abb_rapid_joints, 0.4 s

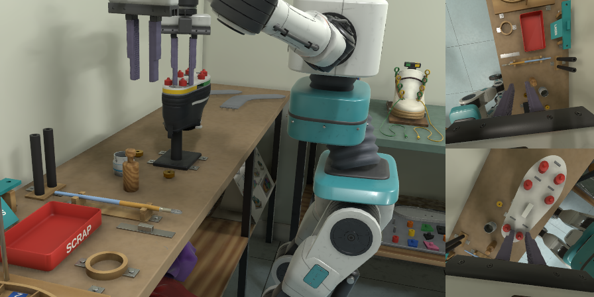R joints 132 -9 -119 76 -39 73 132, 412 89 235, 0 0 -100, -91 -41 0, 29. L joints 130 67 -105 103 110 -108 -53, 396 363 296, 0 0 -100, 100 0 0, 30. Torso joints 346. Base. Camera -19 1282 485, 24 -91 -32, -96 -27 4
T_ROB_R: MoveAbsJ [131.7,-9.4,-118.9,76.0,-38.9,73.5,132.1], vmax, fine, tool0;
T_ROB_R: g_MoveTo 29.4;
T_ROB_L: MoveAbsJ [130.3,67.1,-105.3,103.0,110.4,-107.8,-53.2], vmax, fine, tool0;
T_ROB_L: g_MoveTo 30.0;
Set_torso [346.0];
Set_base [0.0,0.0,0.0];

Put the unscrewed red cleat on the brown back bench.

T_ROB_R: MoveAbsJ [134.1,-10.8,-122.0,75.9,-34.6,72.0,147.2], vmax, fine, tool0;
T_ROB_R: g_MoveTo 0.4;
T_ROB_L: MoveAbsJ [130.3,67.1,-105.2,103.0,110.5,-107.9,-53.2], vmax, fine, tool0;
